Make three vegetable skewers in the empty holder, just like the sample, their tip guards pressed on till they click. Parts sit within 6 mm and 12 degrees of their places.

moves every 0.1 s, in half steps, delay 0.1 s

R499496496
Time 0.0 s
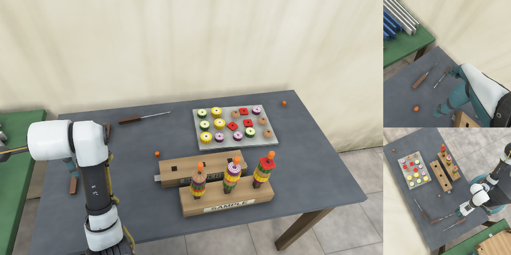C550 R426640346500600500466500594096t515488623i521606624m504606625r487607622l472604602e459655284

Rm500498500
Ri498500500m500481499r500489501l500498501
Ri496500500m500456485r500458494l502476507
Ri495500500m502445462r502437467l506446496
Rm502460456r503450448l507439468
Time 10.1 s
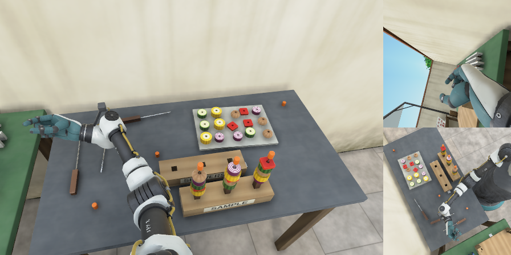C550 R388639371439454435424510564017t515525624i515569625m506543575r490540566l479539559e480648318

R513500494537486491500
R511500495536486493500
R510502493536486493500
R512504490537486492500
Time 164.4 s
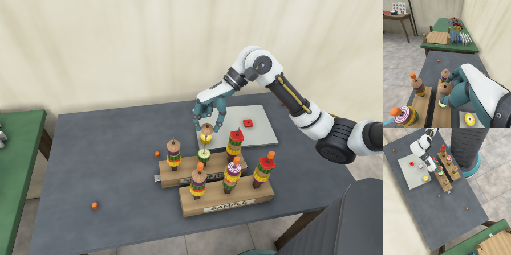C550 R517632368495586449400499508021t515522624i515570625m506545564r490543557l478541552e604623350

R501536497
R501552497
R501572497
R499584498
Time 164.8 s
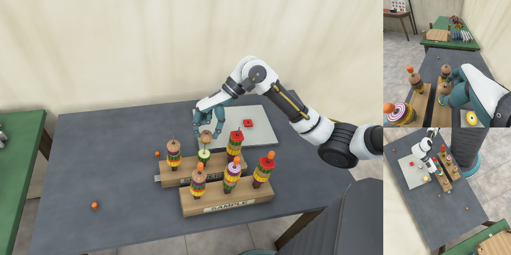C550 R517641368495586450400499508021t515522624i515570625m506545564r490543557l478541552e605625348

R501582496
R501562497
R501540497
R501524497t500505499i500495499m500500501
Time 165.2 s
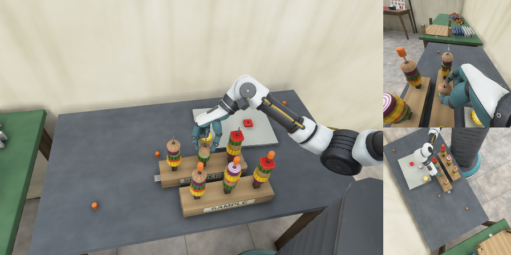C550 R517657368495586449400499508021t515522624i515570625m506545564r490543557l478541552e606627344

R501510497t500502500i500498500m500500501
R499502498t500499500i500501500m500500499
R499498498t500497500i500503500m500500499
Rt500495500i500505500
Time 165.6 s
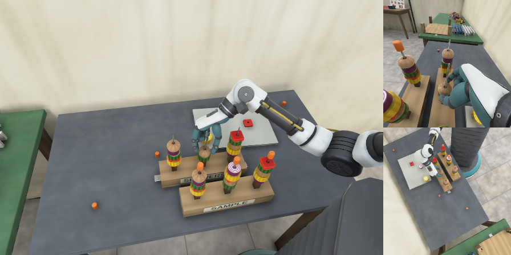C550 R517659368495586450400499508023t515521624i515572626m506545564r490543557l478541552e606627343

Rt500488500i500513500m500499505r500500502l501498502
Rt500491500i500510500m500500506r500498506l501498503
Rm500500506l500499502
Rm500500505r500500503l500500502
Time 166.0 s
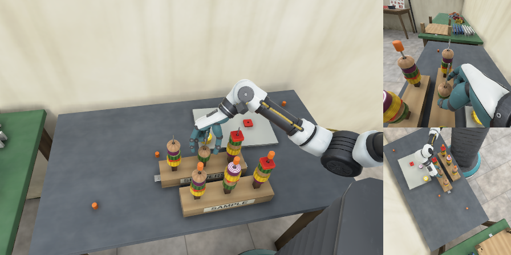C550 R517659368495586450400499508038t515510624i515583626m506544569r490541561l479539555e606627343

R502484499m500499504r500500502
R501464502t500503500m500500503r500499503l501500504
R503438510499502498500t500513500i500489500
R507414517499506496500t500512500
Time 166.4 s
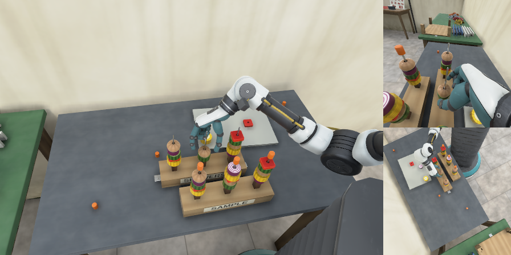C550 R517655368495586450400499508037t515511624i515583626m506544574r490541565l479539558e606627344

R520410529497514490500t500510500i500488500l500500501
R530424541495524483500t500501500i500496500
R538452549493530479500t501505499i501492499m500500498r500500498l500500499
R542478548495534477500t500503500i500497500m499500500r500500501l500500501
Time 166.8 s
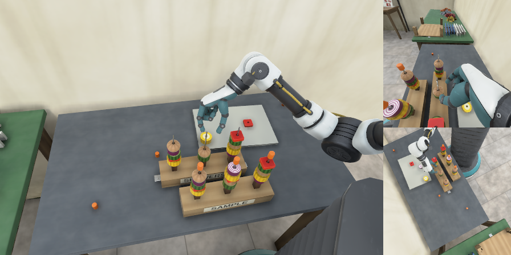C550 R521639375496585448403508521021t515522624i515571626m506544574r490540566l479539559e608623352

R543496545495534478500t500501500i500497500m500500501r500500501
R545506544495534478500t500504499i500494499m500499500r500500499l500500499
R546514546496534480500t500502499i500497499m500500501r500500499l501500500
R548518546498536480500t500501500i500501500r500501500
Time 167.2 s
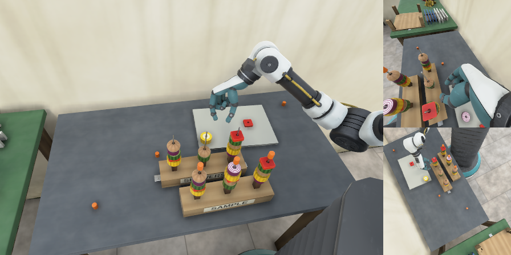C550 R531639386496584446413524543013t515526624i515565625m506543574r490540565l478539559e616621358

R550522545498536482500r500500501l500500501
R552524546501536483500
R554526546501536483500
R557528547501536483500
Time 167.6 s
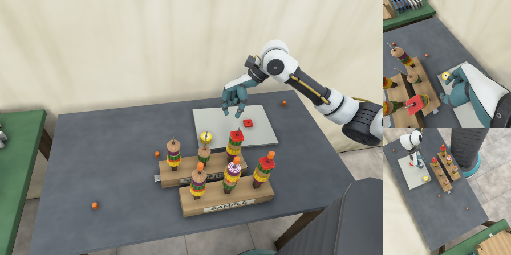C550 R541644396493584446431535563014t515526624i515567625m506544575r490540566l479539560e625618361

R557528547502536485500
R557530549503538484500
R559530549506538486500
R562532550507538487500
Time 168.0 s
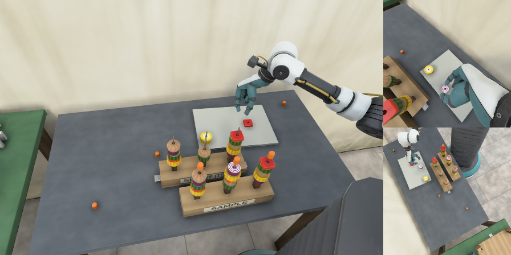C550 R553651406488586450454540579015t515526624i515567625m506544575r490540566l478539560e635616364

R564532551507538487500
R566532551509538489500
R566530551510538491500
R569530552512538490500
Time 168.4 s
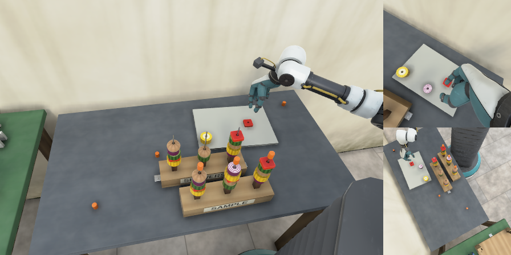C550 R566658417482589458481538590015t515526624i515567625m506544575r490540566l478539560e644612365

R571530553512538490500
R571530553514538491500
R572530555515538495500
R574530554517536495500
